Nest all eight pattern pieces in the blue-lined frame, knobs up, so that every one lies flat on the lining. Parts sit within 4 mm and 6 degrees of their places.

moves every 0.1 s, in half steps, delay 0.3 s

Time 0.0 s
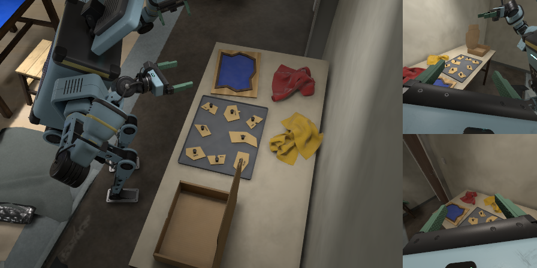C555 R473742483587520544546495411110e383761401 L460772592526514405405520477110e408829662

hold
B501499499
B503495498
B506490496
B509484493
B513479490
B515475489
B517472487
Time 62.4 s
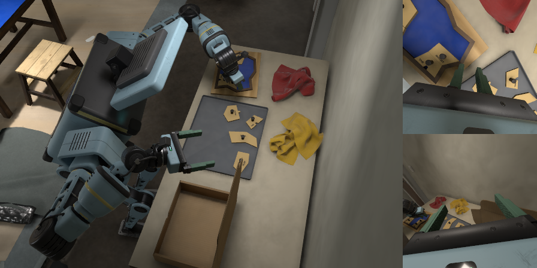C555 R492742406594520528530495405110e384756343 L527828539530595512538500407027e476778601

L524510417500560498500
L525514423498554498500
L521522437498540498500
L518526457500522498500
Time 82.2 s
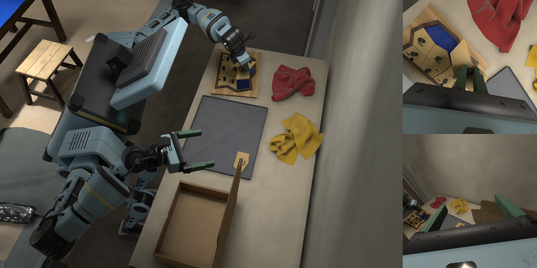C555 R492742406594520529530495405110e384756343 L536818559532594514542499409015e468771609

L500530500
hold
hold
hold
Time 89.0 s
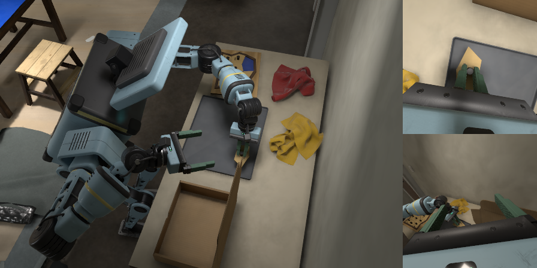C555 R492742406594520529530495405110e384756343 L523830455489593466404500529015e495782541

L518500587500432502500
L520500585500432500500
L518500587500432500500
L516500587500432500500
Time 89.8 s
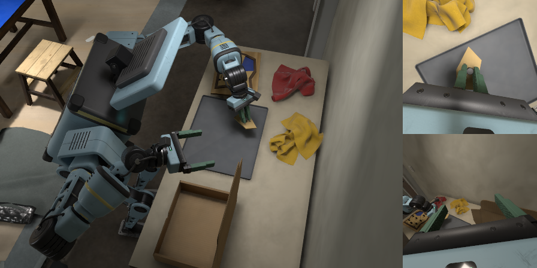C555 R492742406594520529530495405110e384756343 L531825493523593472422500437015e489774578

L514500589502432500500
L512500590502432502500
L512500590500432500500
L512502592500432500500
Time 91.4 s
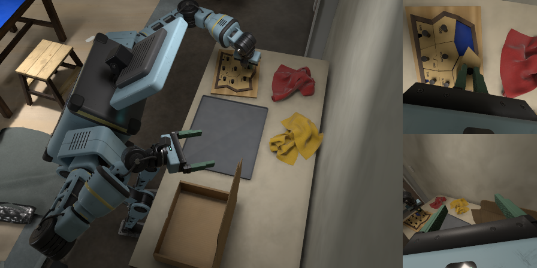C555 R492742406594520529530495405110e384756343 L541826571514593533592500461015e474773603

L506528550500488500500
L503516524
hold
hold
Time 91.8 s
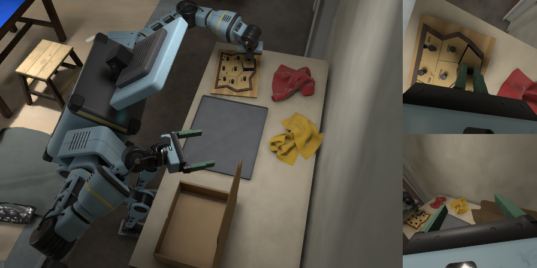C555 R492742406594520529530495405110e384756343 L542832589504593535599500489015e472775606

hold
L500512498
L500524498
L500530500
L500528500
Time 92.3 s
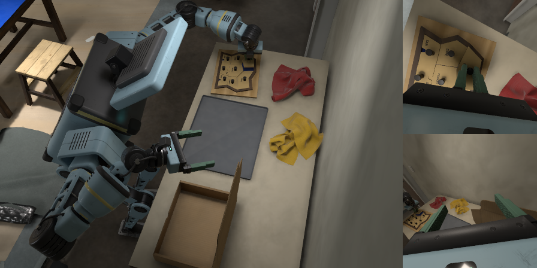C555 R492742406594520528530495405110e384756343 L543833591504593536599500489015e471776606

L500520500
L500510500
L500506500
hold
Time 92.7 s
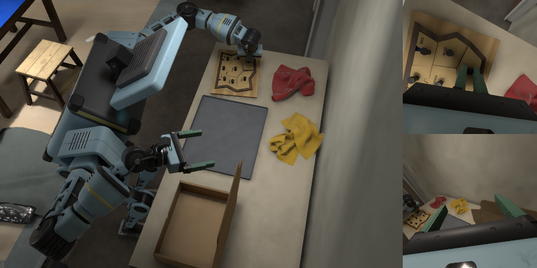C555 R492742406594520528530495405110e384756343 L542839591504593535599500489015e471779606

L500500500
hold
L500500500500500500512
hold
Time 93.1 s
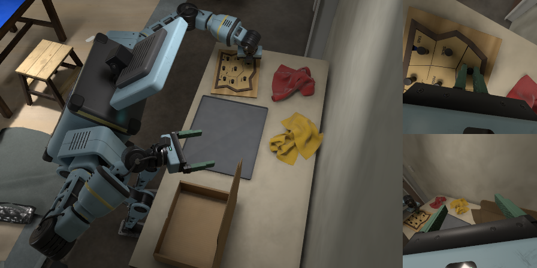C555 R492742406594520528530495405110e384756343 L542840591504593535599500489015e471779606

hold
hold
L500496500
L500474500
L498450498e494476504
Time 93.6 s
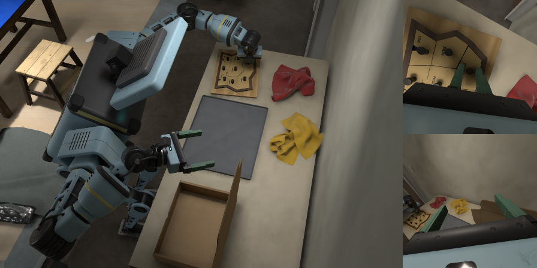C555 R492742406594520528530495405110e384756343 L542840591504593535599500489027e471779606

L492430496500510500500e488470511
L482424493500522500540e479470519
L465430490500528500540
L453440484500532500540
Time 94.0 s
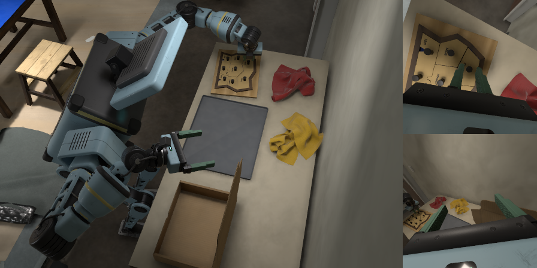C555 R492742406594520528530495405110e384756343 L542833591505593536599499488027e471777606

L443454481500534500540
L437460479500534500540
L435466477500532502536
L437468477500530502500
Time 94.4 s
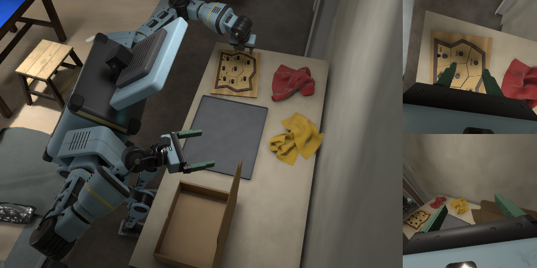C555 R492742406594520529530495405110e384756343 L534818588513593534594499467067e464772612

L443470479500524502500
L451474484500516502500
L472486491
hold
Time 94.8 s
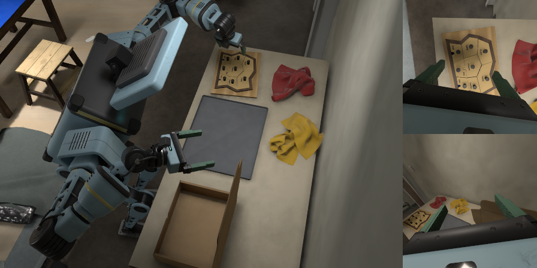C555 R492742406594520529530495405110e384756343 L520810583520593530584500445110e454771619

L502500498498500500500
hold
L500500500
hold
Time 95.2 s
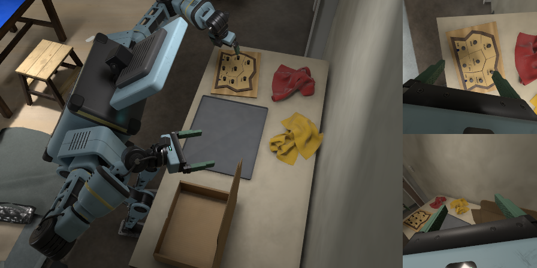C555 R492742406594520529530495405110e384756343 L515808582521593529581500441110e451771621

hold
hold
hold
hold
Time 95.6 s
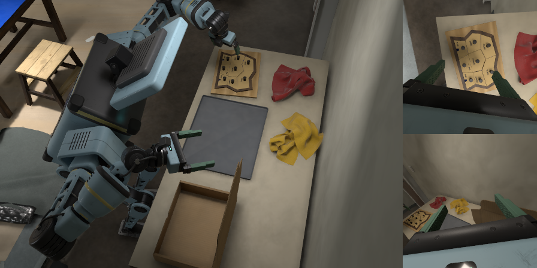C555 R492742406594520528530495405110e384756343 L515808582522593529581499441110e451771621

hold
hold
hold
hold
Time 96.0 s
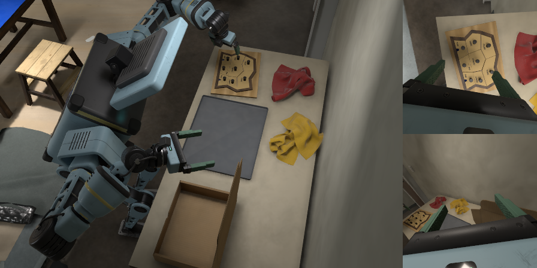C555 R492742406594520528530495405110e384756343 L515808582522593529581499441110e451771621

hold
hold
hold
hold
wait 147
done
